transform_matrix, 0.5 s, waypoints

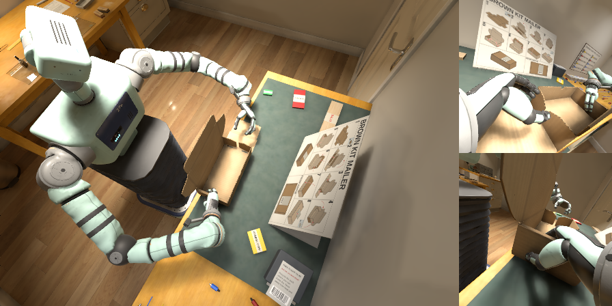R 453 -105 874, -47 21 -86, 5 98 21, 2, tips 17 34 102, 18 49 105, 5 49 104. L 496 198 937, -18 -92 -36, -98 20 0, 39, tips 13 -13 104, 18 -65 106, 4 -65 105. Base. Camera 668 -246 1734, -21 37 -91, 94 35 -7
right matrix: -0.879 0.049 -0.474 0.453 -0.057 0.977 0.207 -0.105 0.473 0.209 -0.856 0.874; gripper: 0.002; thumb: 0.017 0.034 0.102; index: 0.018 0.049 0.105; middle: 0.005 0.049 0.104
left matrix: -0.072 -0.980 -0.183 0.496 -0.352 0.197 -0.915 0.198 0.933 -0.001 -0.359 0.937; gripper: 0.039; thumb: 0.013 -0.013 0.104; index: 0.018 -0.065 0.106; middle: 0.004 -0.065 0.105
base: 0.000 0.000 0.000

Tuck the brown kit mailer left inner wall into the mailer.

right matrix: -0.888 0.056 -0.457 0.456 -0.048 0.976 0.213 -0.113 0.458 0.211 -0.864 0.874; gripper: 0.000; thumb: 0.019 0.066 0.081; index: 0.016 0.024 0.091; middle: 0.004 0.037 0.098
left matrix: -0.065 -0.981 -0.183 0.496 -0.363 0.194 -0.911 0.200 0.930 0.007 -0.369 0.936; gripper: 0.040; index: 0.018 -0.065 0.105
